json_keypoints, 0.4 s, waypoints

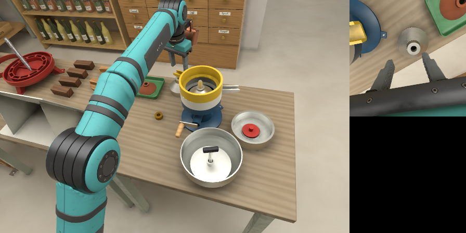R 981 -165 154, -1 0 -100, 47 88 0, 56. Camera 274 -343 721, 60 20 -78, 18 -98 -12
{"arm": {"points": [982.1, -164.7, 273.9, 963.2, -198.1, 154.0, 999.1, -131.3, 153.7]}}

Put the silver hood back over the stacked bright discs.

{"arm": {"points": [993.1, -153.3, 194.4, 974.0, -186.3, 74.4, 1012.2, -120.7, 74.3]}}
